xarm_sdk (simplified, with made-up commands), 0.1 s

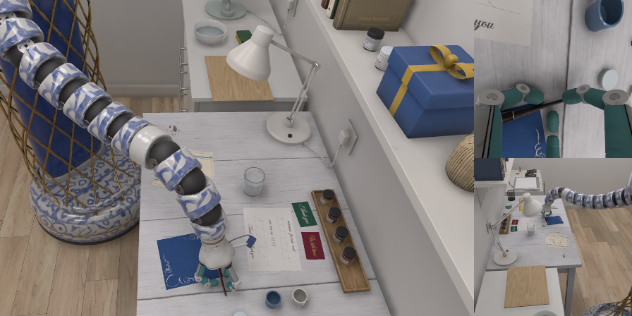R 981 -256 5, 37 -6 -93, 29 -94 18, 28, tips 0 -22 133, 19 11 133, -19 11 133. Camera 1215 -679 994, -35 59 -73, 79 60 10
arm.set_servo_cartesian([980.6, -255.7, 5.3, 169.0, -19.1, 20.9])
arm.set_gripper_position(170)
arm.move_thumb(0.0, -22.2, 132.8)
arm.move_index(19.3, 11.3, 132.7)
arm.move_middle(-19.3, 10.7, 132.5)

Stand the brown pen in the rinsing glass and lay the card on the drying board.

arm.set_servo_cartesian([981.2, -255.5, 3.4, 169.0, -19.1, 20.9])
arm.set_gripper_position(117)
arm.move_thumb(0.0, -17.2, 132.8)
arm.move_index(15.3, 8.3, 132.7)
arm.move_middle(-15.3, 8.8, 132.5)
